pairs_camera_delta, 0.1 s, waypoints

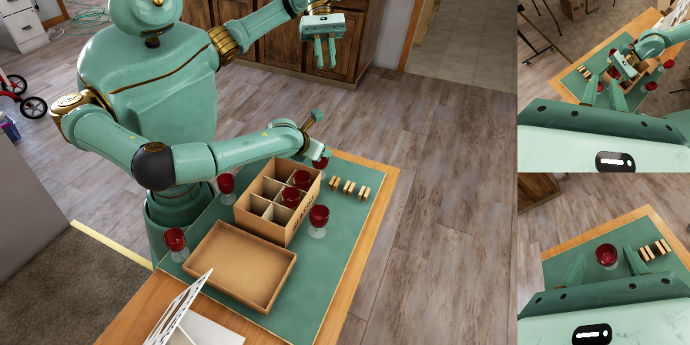R 166 -70 950, 54 4 84, 74 45 -49, 66. L 176 -286 872, 10 99 -10, -99 10 -4, 20. Base. Camera 759, -4 -71 -70

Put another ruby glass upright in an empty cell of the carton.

R: position x=+13 y=+20 z=+37 rotation rx=+0.1 ry=-0.1 rz=+0.2 | L: position x=+1 y=+0 z=+0 rotation rx=+0.2 ry=-0.2 rz=-0.1 | base forward=+0 left=+0 turn_left=+0.0
